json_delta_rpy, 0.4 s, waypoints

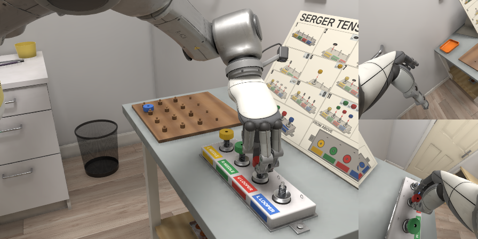R 643 -389 886, 1 1 -100, -12 -99 -1, 20, tips 15 32 134, 26 68 135, 7 68 135, -11 47 60. L 584 339 1086, 0 0 -100, -100 0 0, 104, tips 9 10 133, 25 -112 135, 6 -113 135, -11 -113 131. Base. Camera 381 -900 1222, 20 89 -41, 97 -24 -4

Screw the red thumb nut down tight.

{"right": {"position": {"x": 0.2, "y": 0.1, "z": 0.3}, "rotation": {"roll": 0.0, "pitch": 0.3, "yaw": -22.2}, "grip": 0.05, "thumb": {"thumb_x": -0.5, "thumb_y": 19.0, "thumb_z": -5.0}, "index": {"index_x": -1.0, "index_y": -8.1, "index_z": -2.0}, "middle": {"middle_x": -0.4, "middle_y": -6.7, "middle_z": -2.8}, "ring": {"ring_x": 0.0, "ring_y": -0.7, "ring_z": 0.3}}, "left": {"position": {"x": -0.4, "y": -0.3, "z": 0.4}, "rotation": {"roll": 0.0, "pitch": -0.1, "yaw": 0.0}}, "base": {"forward": 0.1, "left": -0.1, "turn_left": 0.0}}
